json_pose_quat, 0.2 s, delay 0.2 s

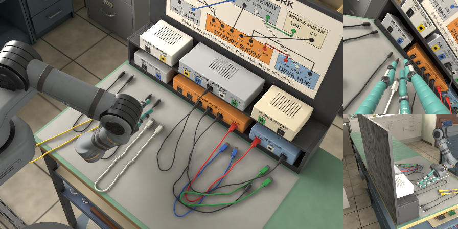R 555 -101 52, 94 9 -33, 33 3 94, 25. Base. Camera -140 -737 1257, 48 36 -80, 64 -77 4
{"arm": {"position": [0.555, -0.101, 0.052], "rotation": [0.389, 0.547, 0.605, 0.429], "gripper": 0.025}, "base": [0.000, 0.000, 0.000]}

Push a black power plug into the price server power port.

{"arm": {"position": [0.555, -0.101, 0.043], "rotation": [0.383, 0.548, 0.608, 0.428]}}
